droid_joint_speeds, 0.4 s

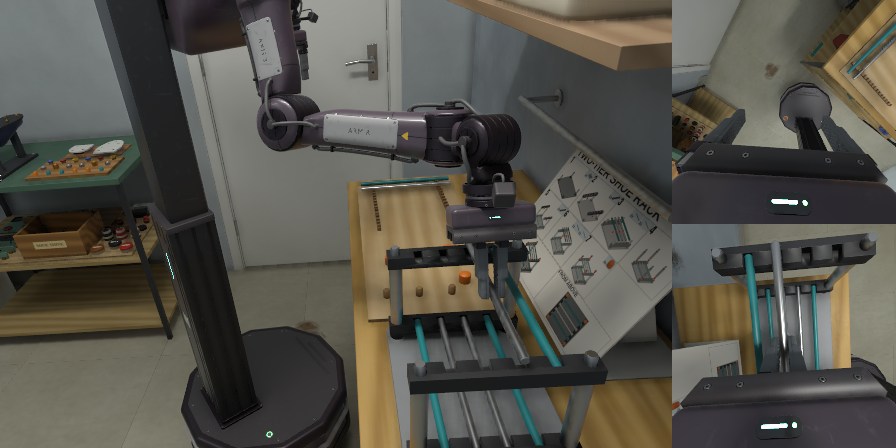R joints -8 16 63 84 31 -84 30, 127 -715 206, -19 -29 -94, -83 55 0, 11. L joints 105 61 -118 125 -74 -2 152, 371 243 333, 0 0 -100, 0 -100 0, 110. Torso joints 946. Base. Camera -328 -1053 634, 46 74 -49, 82 -56 -8

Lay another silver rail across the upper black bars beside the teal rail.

[0.05, -0.02, 0.00, -0.10, -0.02, 0.11, 0.01, 0.94, 0.00, 0.00, 0.00, 0.00, 0.00, 0.00, 0.00, 0.00, 0.000, 0.000, 0.000, 0.000]
